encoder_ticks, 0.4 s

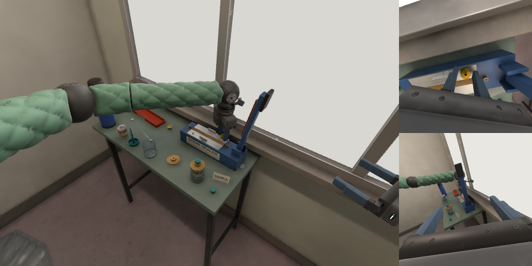R joints -1 27 22 119 -81 67 -47, 655 -392 991, 59 80 -7, 80 -59 -5, 110. L joints 71 18 -83 73 72 -85 -170, 893 -8 796, 0 -1 -100, -70 -72 0, 33. Torso joints 679. Camera 198 -157 1408, 71 26 -65, 36 -93 1
2039,2359,2296,3403,1126,2809,1514,110,2852,2258,1109,2883,2866,1079,115,33,679

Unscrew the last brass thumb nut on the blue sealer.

2039,2359,2296,3402,1126,2809,1514,110,2852,2257,1108,2883,2866,1077,216,0,679
